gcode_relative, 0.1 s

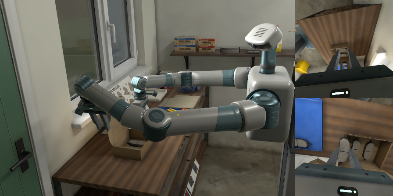R 697 -69 100, 0 -1 -100, 2 100 -1, 40. L 764 272 245, -1 -42 -91, 100 -2 0, 35. Base. Camera 167 1353 821, 31 -89 -34, -95 -31 -6

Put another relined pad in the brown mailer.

T1 G91 G1 X3.1 Y21.6 Z-0.9 A0.0 B0.0 C0.0 S29.6
